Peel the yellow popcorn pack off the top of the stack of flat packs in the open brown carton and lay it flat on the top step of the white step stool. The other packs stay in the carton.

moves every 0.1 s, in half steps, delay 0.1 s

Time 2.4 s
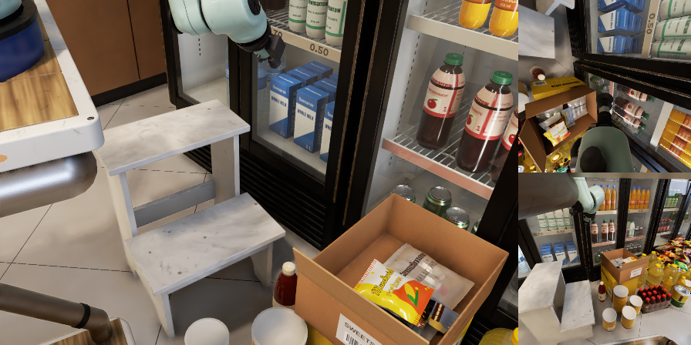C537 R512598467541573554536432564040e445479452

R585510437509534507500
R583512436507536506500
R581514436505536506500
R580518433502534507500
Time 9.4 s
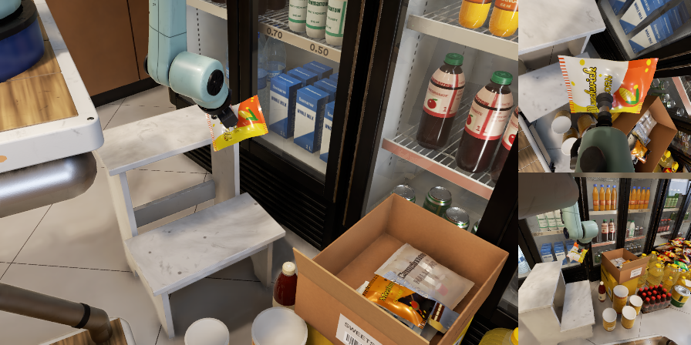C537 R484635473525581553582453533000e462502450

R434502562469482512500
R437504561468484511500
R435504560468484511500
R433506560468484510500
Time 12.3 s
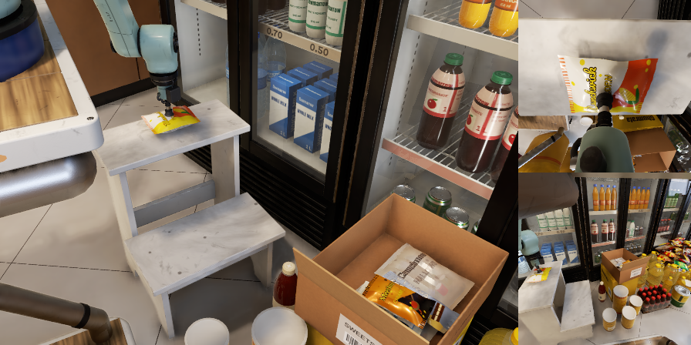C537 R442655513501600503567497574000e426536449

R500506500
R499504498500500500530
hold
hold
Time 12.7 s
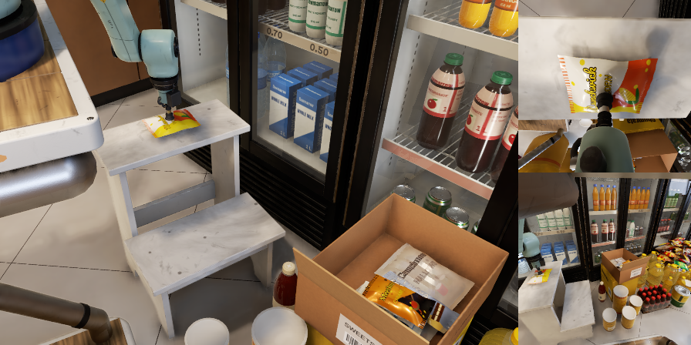C537 R442657513500600503567497574000e426540448

hold
R500498500
hold
hold
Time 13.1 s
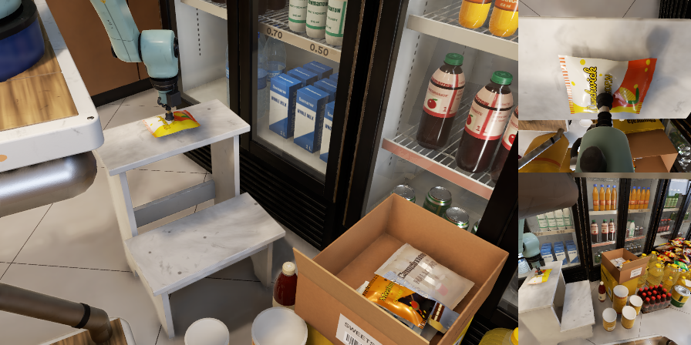C537 R442657513500600503567497574040e426540448

hold
R501492498
R501484498
R499468498
R497456495504500501500
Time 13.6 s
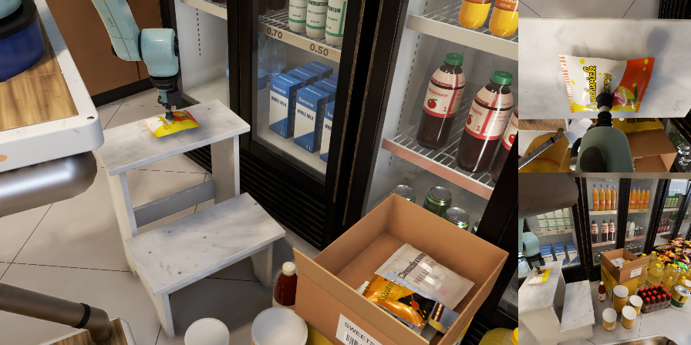C537 R442656514500600504567497574040e426538449

R498442491517500499500
R498436485526500497500
R497438480530500496500
R498446477532500497500
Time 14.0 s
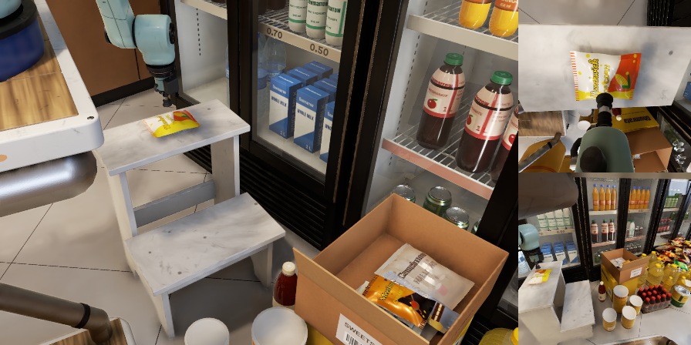C537 R441644512501599515567488573040e423518454

R498448472532500497500
R497450468532500499500
R497454468523500498500
R498464472513500498500e511458499
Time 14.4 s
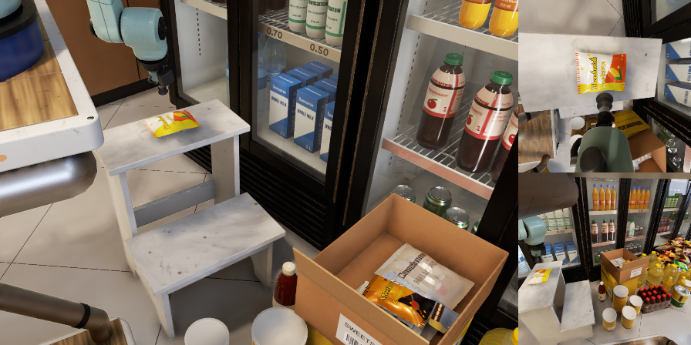C537 R441633506503592539567469568040e422501455

R497480482e511478499
Re504494499
hold
hold
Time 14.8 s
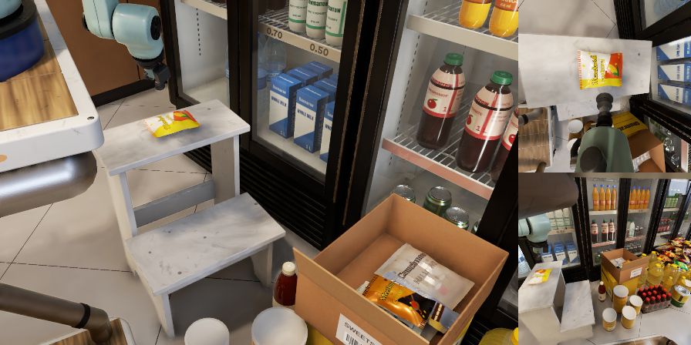C537 R441628502504590544567465566040e423495455

hold
hold
hold
hold
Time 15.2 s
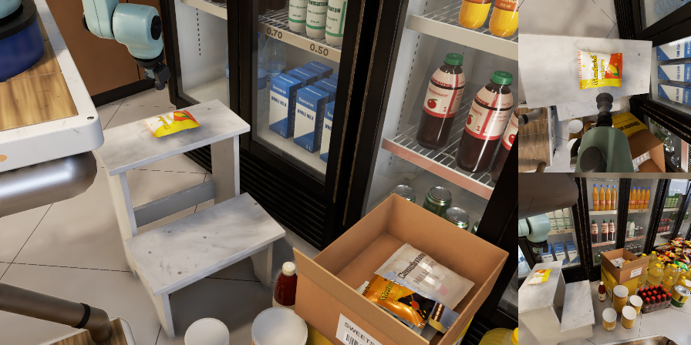C537 R441628502504590544566465566040e423495455

hold
hold
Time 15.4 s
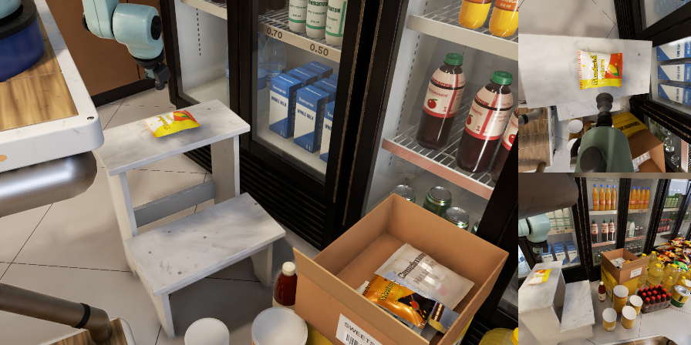C537 R441628502504590544566465566040e423495455

hold
hold
hold
hold
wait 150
done
